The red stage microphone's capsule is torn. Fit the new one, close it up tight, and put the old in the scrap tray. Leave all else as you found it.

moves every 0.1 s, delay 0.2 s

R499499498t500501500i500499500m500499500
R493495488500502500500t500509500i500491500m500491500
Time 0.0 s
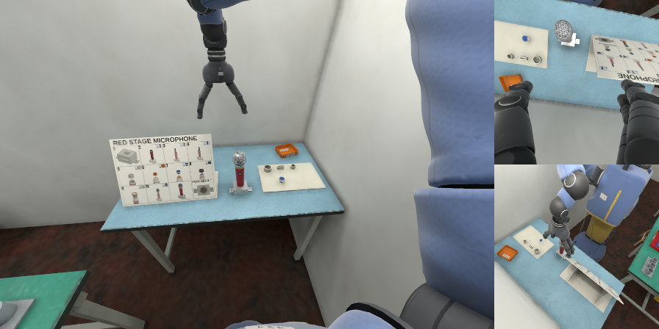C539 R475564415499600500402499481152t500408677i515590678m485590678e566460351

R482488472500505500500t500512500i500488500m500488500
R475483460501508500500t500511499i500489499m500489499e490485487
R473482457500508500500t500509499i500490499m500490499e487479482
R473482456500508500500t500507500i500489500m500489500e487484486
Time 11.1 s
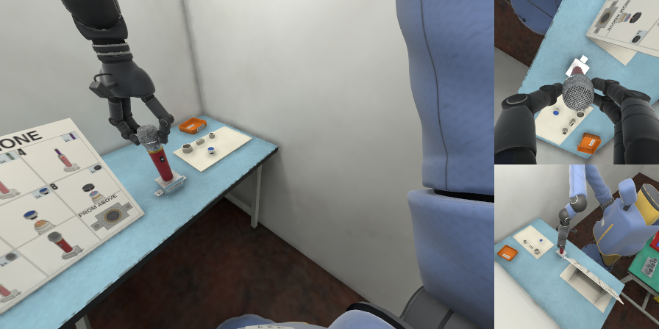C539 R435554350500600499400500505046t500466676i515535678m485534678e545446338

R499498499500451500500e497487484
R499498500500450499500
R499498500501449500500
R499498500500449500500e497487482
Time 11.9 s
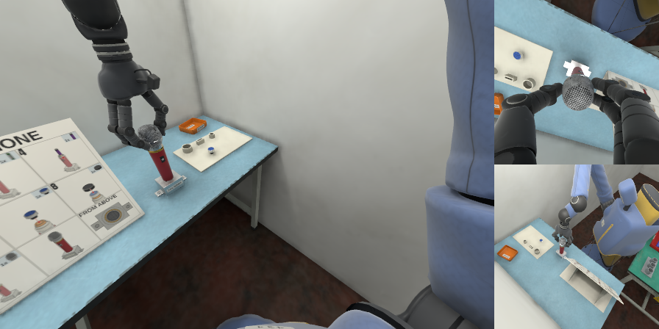C539 R435554350500600499484499401046t500466676i515534678m485534678e542435323

R499499499500447500500
R499499499501447500500
R499498499500447500500e491489477
R499498498500447500500
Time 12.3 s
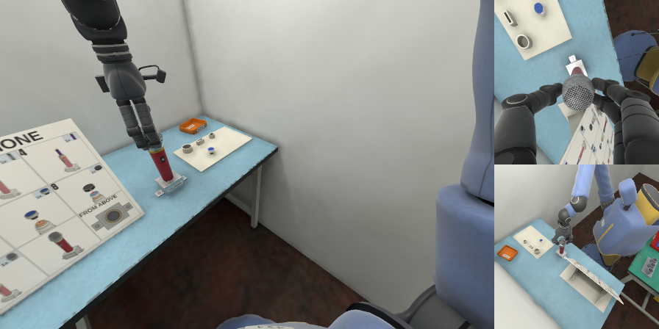C539 R434555350500600500558500419046t500466676i515534678m485534678e539430314

R499498498500447500500
R499498498500447500500e489491477
R499499499500447500500
R500498499500447500500
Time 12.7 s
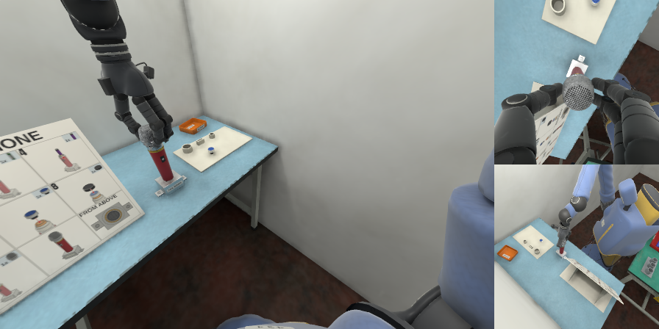C539 R434554350500600499599500485046t500466676i515534678m485534678e535425304

R500498499500446500500
R500499499500447500500e485493475
R500499498501447499500
R500499498501447499500
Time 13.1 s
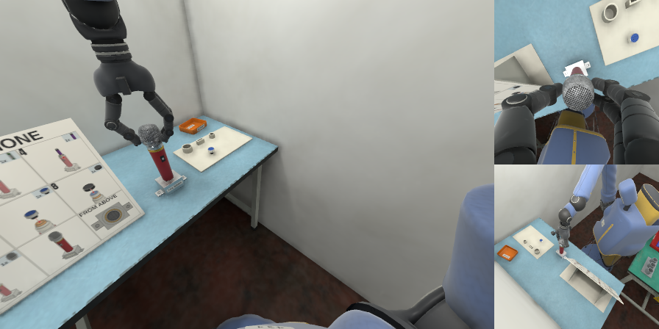C539 R434554350500600499580501560046t500466676i515534678m485534678e530422293

R500499499500448499500
R500499500500463500500
R500499500500484500500
hold
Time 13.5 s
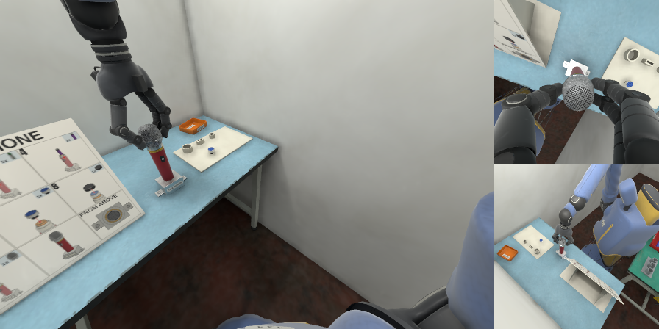C539 R434554350500600500522500597046t500466676i515535678m485534678e525420285

R499499499501500500500
R499499498501500500500
hold
hold
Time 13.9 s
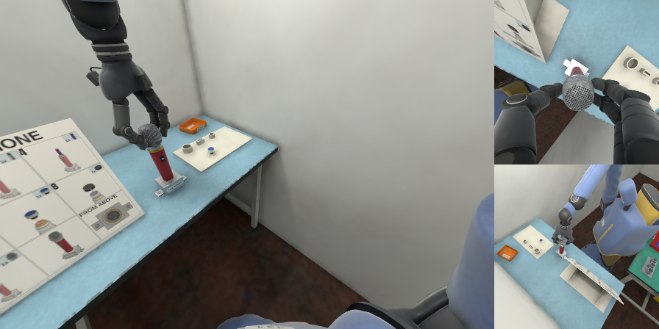C539 R435554350500600499519501598046t500466676i515535678m485534678e524420285

Rt500517495i500486496m500487497
Rt500504499i500497499m500497499e502501506
Rt500499500i500501500m500501500e505502510
R500499500501503500500t500498500i500502500m500502500e507503512
R499499499501512500500t500497500i500503500m500503500e512505521
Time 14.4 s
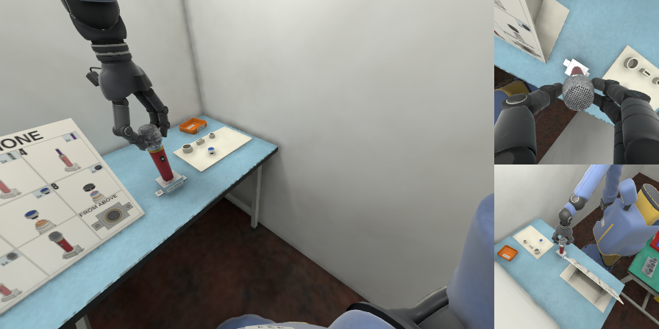C539 R434554350500600499519501598047t500465676i515535678m485535678e526420287

R499499499500524500500t500495500i500505500m500505500e519509536
R499499499500537500500t500491500i500507500m500507500e525516553
R499499499500548500500t500493500i500505500
R499499499501552500500t500496500
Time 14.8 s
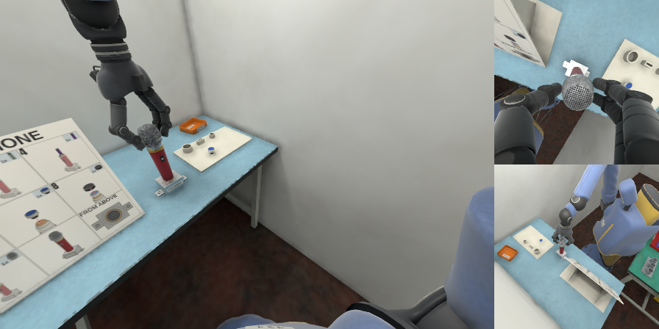C539 R434554350500600500543501590056t500461676i515539678m485539678e534424301

R498498498501553499500
R498498498500553499500
R499500500500553500500
R500500501501553500500
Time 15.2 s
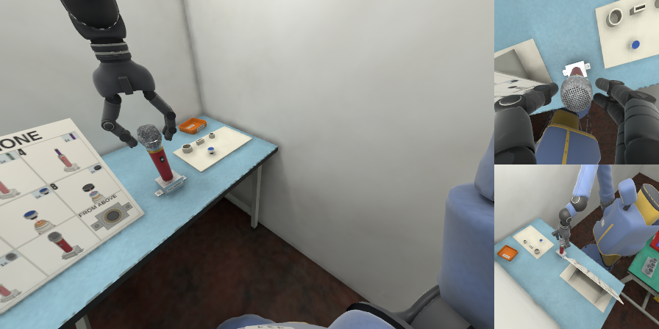C539 R434554350500600500594500534065t500455676i515543678m485543678e539429314

R500499500500552500500
R499499498500552500500e503513520
R500499499500551500500
R499499499500550499500
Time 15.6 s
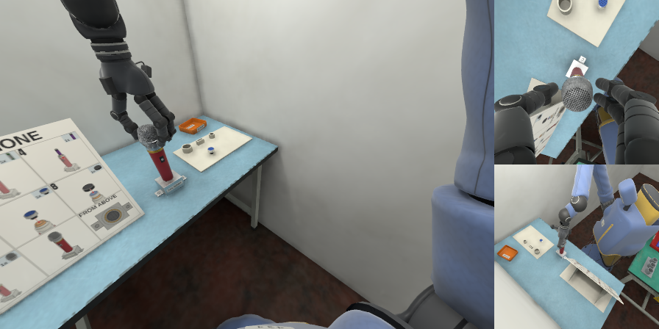C539 R434554350499600499590500457065t500455676i515543678m485543678e542435324

R500500499500550499500e500514519
R499500499501551500500
R500499499501551500500
R500499499500550500500e500511514
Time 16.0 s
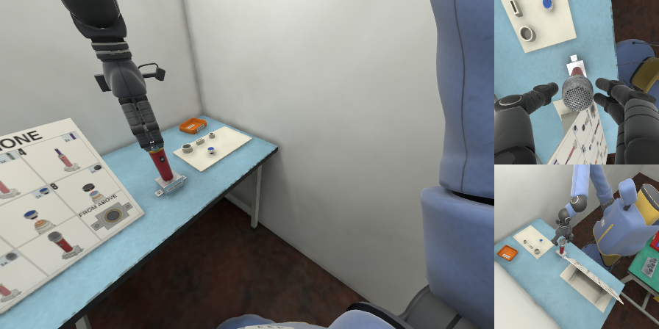C539 R434554350500600500536500407065t500455676i515543678m485543678e544441332

R500499499500547500500e499506507
R499499498500544500500
R500499498500544500500e499511513
R500500499500547500500
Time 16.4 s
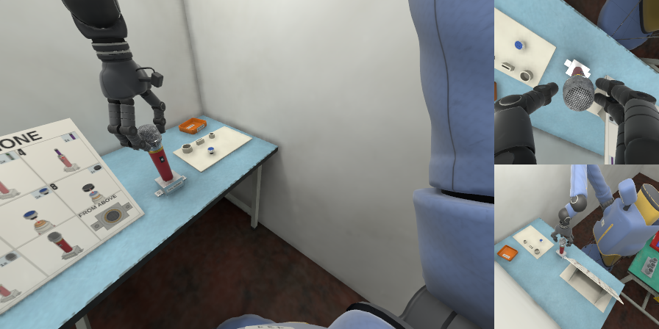C539 R435554350500600500465500406065t500455676i515543678m485543678e545445337

R499499498500550500500e499513514
R499500498500550500500
R500499498500550500500
R500499498500550500500e499513513
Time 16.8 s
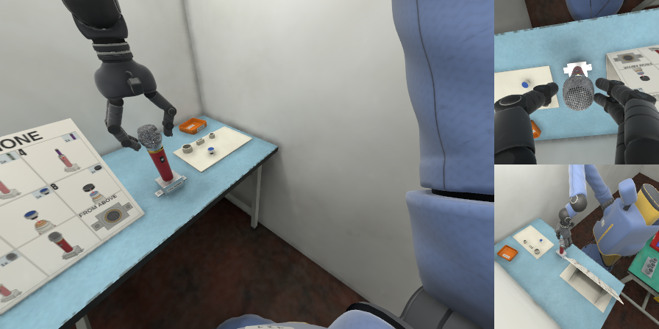C539 R435554350500600500412500452065t500455676i515543678m485543678e545450342

R499499498500548500500
R499499498500534500500
hold
R499499499500503499500
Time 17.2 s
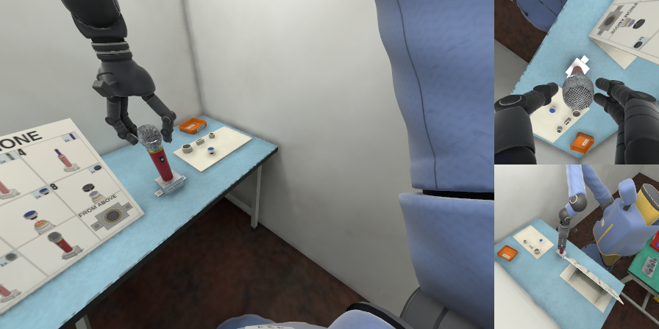C539 R435554350500600500402500521065t500455676i515543678m485543678e545455347

hold
Rt500501500i500498500m500499500
Rt500505500i500495500m500495500e502497498
R500500499500499500500e502494494
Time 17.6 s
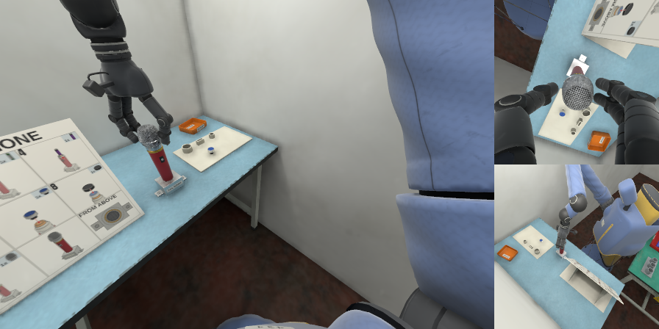C539 R435554350500600500404500527065t500455676i515543678m485543678e544455347

Rt500505500i500495500m500495500e502493494
Rt500505500i500495500m500495500
Rt500505500i500495500m500495500
R499499499500499500500t500505500i500495500m500495500
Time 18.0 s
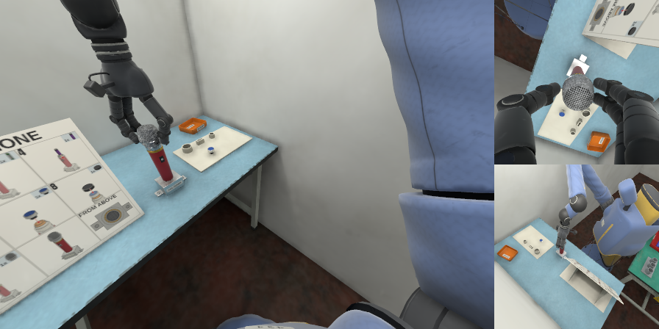C539 R435554350500600500404500526055t500460676i515538678m485538678e544453345

R499499499500491500500t500501500i500499500m500495500
R499499499500480500500t500504499i500496499m500497499
R499499499500467500500t500512497i500491498m500492498e501493492
R499499499500456500500t500520494i500485496m500487496
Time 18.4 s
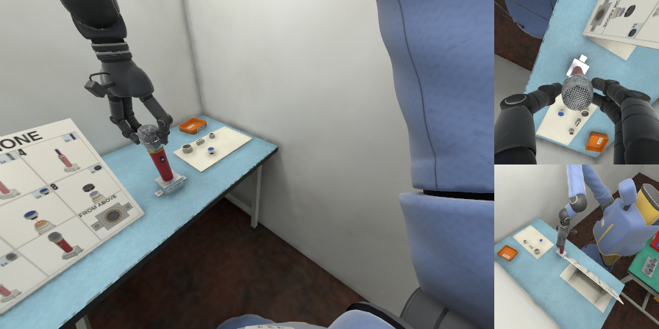C539 R435554350500600500401500517049t500463677i515535678m485535678e545452344

R499498499500451500500t500520494i500485496m500486496e500488487
R499498500500450500500t500520494i500484496m500485496
R499498500500449500500e499487486
R499498499500449500500
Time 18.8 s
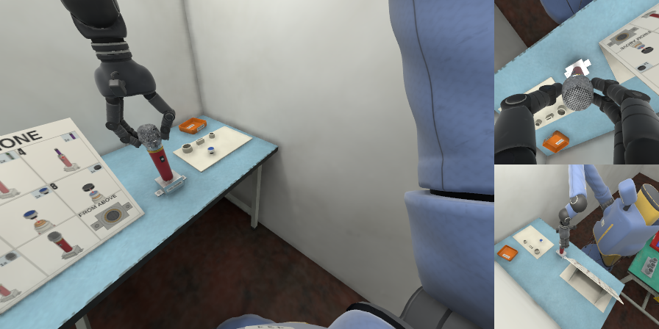C539 R435554350500600500411500454046t500465676i515534678m485534678e544447339

R499498499500449500500t500519495e497486484
R499498499500449500500
R499498499500450500500
R499498499500450500500e496487482
